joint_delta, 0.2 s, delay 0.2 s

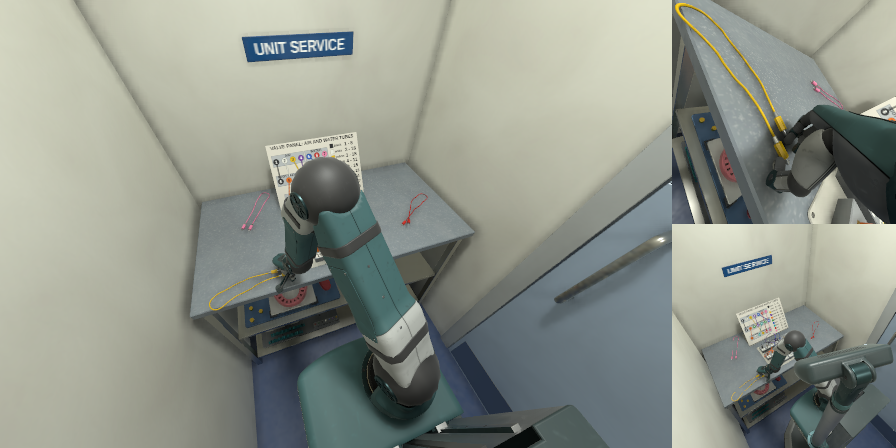R joints -22 33 131 -21 -7, 487 182 -2, 3 -6 -100, 89 45 0, 13, tips 17 27 107, 17 67 108, 6 44 74. Torso joints 639. Base. Head -19 47. Camera 15 148 740, 65 -22 -73, -32 -95 0

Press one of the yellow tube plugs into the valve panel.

R494502495503500496t500505500i500495500m500500500 B500500500
